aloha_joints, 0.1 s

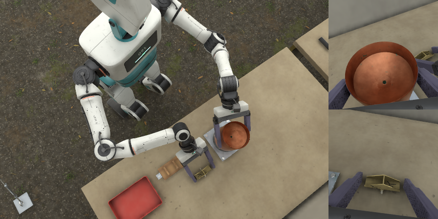R joints 87 35 -87 92 -140 78 77, 681 -208 871, 73 -19 -66, -26 -97 0, 96. L joints 73 11 -48 78 -133 72 16, 685 -29 963, 64 -45 -61, -57 -82 0, 115. Torso joints 222. Base. Camera 522 -301 1927, -15 19 -97, 76 65 0
[1.278, 0.185, -0.832, 1.363, -2.320, 1.257, 0.274, 0.90, 1.517, 0.604, -1.513, 1.614, -2.437, 1.366, 1.345, 0.75, 0.222, 0.000, 0.000, 0.000]

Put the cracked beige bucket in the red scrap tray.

[1.282, 0.182, -0.835, 1.354, -2.317, 1.263, 0.271, 1.00, 1.517, 0.606, -1.513, 1.616, -2.436, 1.366, 1.345, 0.60, 0.222, 0.000, 0.000, 0.000]
